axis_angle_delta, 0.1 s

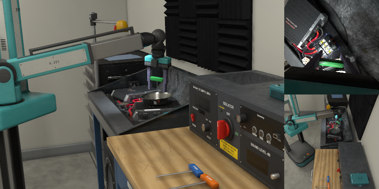R 494 596 916, -10 6 -99, 100 0 -10, 75. Camera 1457 -1221 1340, -49 84 -22, 87 49 -5

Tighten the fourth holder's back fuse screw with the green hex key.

position: 0.0 -0.2 0.1; rotation: 0.12 0.00 0.99 21.7; gripper: 6.5
